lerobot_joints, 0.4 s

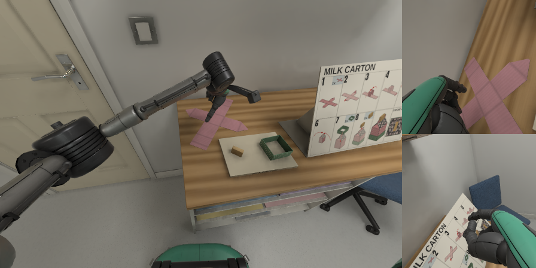R joints -4 67 60 134 51 -103 101, 399 -469 364, 73 13 -67, 19 -98 2, 0, tips 32 78 95, 29 110 121, 5 40 64, -10 38 59, -22 37 55. L joints 75 8 -66 85 32 -86 33, 570 -65 106, 11 24 -96, -89 45 1, 72, tips 15 12 123, 15 -106 124, 6 -44 75, -10 -40 66, -21 -39 60. Torso joints 240. Base. Head -2 41. Camera 139 -2 450, 67 -2 -74, -3 -100 0
{"right_j1.pos": -4.2, "right_j2.pos": 67.5, "right_j3.pos": 59.9, "right_j4.pos": 134.1, "right_j5.pos": 51.4, "right_j6.pos": -102.9, "right_j7.pos": 100.7, "right_grip.pos": 0, "right_thumb_x.pos": 32.4, "right_thumb_y.pos": 77.8, "right_thumb_z.pos": 94.8, "right_index_x.pos": 28.8, "right_index_y.pos": 110.1, "right_index_z.pos": 121.4, "right_middle_x.pos": 5.4, "right_middle_y.pos": 40.1, "right_middle_z.pos": 63.6, "right_ring_x.pos": -9.8, "right_ring_y.pos": 37.8, "right_ring_z.pos": 58.7, "right_little_x.pos": -22.1, "right_little_y.pos": 37.3, "right_little_z.pos": 55.0, "left_j1.pos": 75.0, "left_j2.pos": 7.9, "left_j3.pos": -66.5, "left_j4.pos": 85.0, "left_j5.pos": 31.5, "left_j6.pos": -86.4, "left_j7.pos": 32.8, "left_grip.pos": 75, "left_thumb_x.pos": 15.1, "left_thumb_y.pos": 12.3, "left_thumb_z.pos": 123.0, "left_index_x.pos": 15.3, "left_index_y.pos": -105.6, "left_index_z.pos": 123.8, "left_middle_x.pos": 6.0, "left_middle_y.pos": -43.8, "left_middle_z.pos": 74.6, "left_ring_x.pos": -9.7, "left_ring_y.pos": -40.3, "left_ring_z.pos": 66.2, "left_little_x.pos": -21.4, "left_little_y.pos": -39.1, "left_little_z.pos": 59.8, "t1.pos": 240.2, "forward.pos": 0.0, "left.pos": 0.0, "turn_left.pos": 0.0, "pan.pos": -1.7, "tilt.pos": 40.6}

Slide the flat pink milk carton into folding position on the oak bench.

{"right_j1.pos": -4.2, "right_j2.pos": 67.6, "right_j3.pos": 60.0, "right_j4.pos": 134.1, "right_j5.pos": 51.5, "right_j6.pos": -103.0, "right_j7.pos": 100.7, "right_grip.pos": 0, "right_thumb_x.pos": 33.0, "right_thumb_y.pos": 77.9, "right_thumb_z.pos": 95.3, "right_index_x.pos": 28.8, "right_index_y.pos": 110.3, "right_index_z.pos": 121.7, "right_middle_x.pos": 5.4, "right_middle_y.pos": 40.2, "right_middle_z.pos": 64.1, "right_ring_x.pos": -9.8, "right_ring_y.pos": 37.9, "right_ring_z.pos": 58.6, "right_little_x.pos": -21.9, "right_little_y.pos": 37.3, "right_little_z.pos": 54.9, "left_j1.pos": 78.1, "left_j2.pos": -2.7, "left_j3.pos": -70.7, "left_j4.pos": 58.8, "left_j5.pos": 32.8, "left_j6.pos": -70.8, "left_j7.pos": 27.8, "left_grip.pos": 75, "left_thumb_x.pos": 15.0, "left_thumb_y.pos": 12.0, "left_thumb_z.pos": 123.1, "left_index_x.pos": 15.4, "left_index_y.pos": -105.7, "left_index_z.pos": 124.1, "left_middle_x.pos": 6.0, "left_middle_y.pos": -43.5, "left_middle_z.pos": 74.8, "left_ring_x.pos": -9.8, "left_ring_y.pos": -40.5, "left_ring_z.pos": 66.4, "left_little_x.pos": -20.9, "left_little_y.pos": -39.3, "left_little_z.pos": 60.3, "t1.pos": 239.7, "forward.pos": 0.1, "left.pos": -0.1, "turn_left.pos": 0.0, "pan.pos": -1.9, "tilt.pos": 40.6}
